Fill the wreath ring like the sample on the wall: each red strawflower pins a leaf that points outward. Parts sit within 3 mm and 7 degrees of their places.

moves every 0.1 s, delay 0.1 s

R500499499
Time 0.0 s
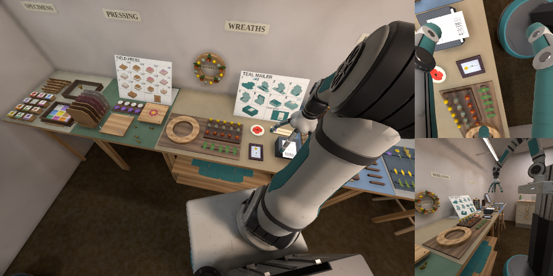C556 R593655359500600500402500481158t500410647i585472647m553573647r447573647l415472647e551529291

B501503498
B502511492
B504522484
B506532477
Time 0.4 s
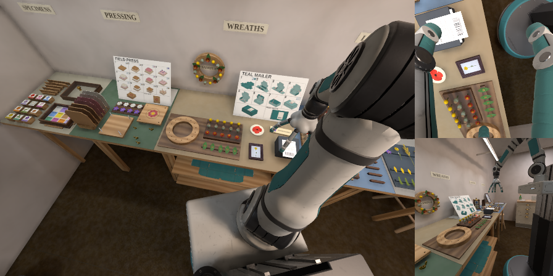C556 R592655359500600500402500481158t500410647i585472647m553573647r447573647l415472647e549529291

B509542471
B511550465
B512555460
B513559457
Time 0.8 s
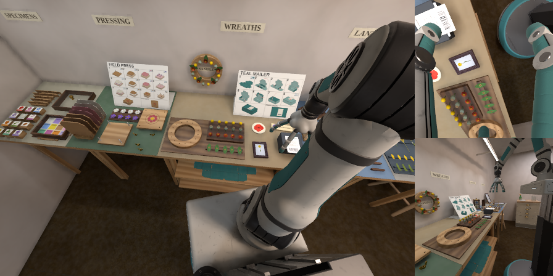C556 R592655359500600500402500481158t500410647i585472647m553573647r447573647l415472647e550529291

B514562455
B515563454
B515562455
B513559457
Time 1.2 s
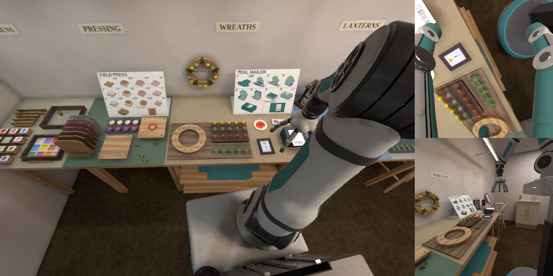C556 R593655359500600500402500481158t500410647i585472647m553573647r447573647l415472647e551529291

B512554460
B511548465
B509540471
B506531477
